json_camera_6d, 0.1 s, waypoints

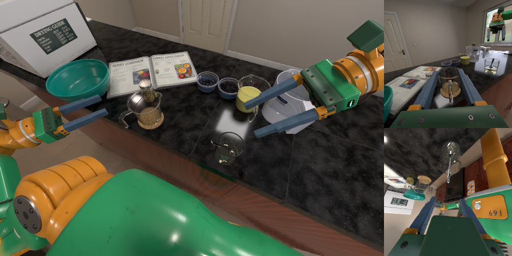R 131 -22 297, -78 39 49, 9 85 -53, 60. L -256 -61 396, 82 -46 34, 57 69 -44, 50. Camera 459, 0 -53 -85
{"right": {"position": [0.131, -0.022, 0.297], "rotation": [0.622, 0.365, 0.693, 0.089, 0.846, -0.525], "gripper": 0.060}, "left": {"position": [-0.256, -0.061, 0.396], "rotation": [0.031, -0.556, -0.831, 0.566, 0.695, -0.444], "gripper": 0.050}}

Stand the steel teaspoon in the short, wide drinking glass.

{"right": {"position": [0.134, -0.027, 0.289], "rotation": [0.610, 0.367, 0.703, 0.094, 0.847, -0.523], "gripper": 0.060}, "left": {"position": [-0.256, -0.061, 0.396], "rotation": [0.021, -0.551, -0.834, 0.563, 0.696, -0.445], "gripper": 0.050}}
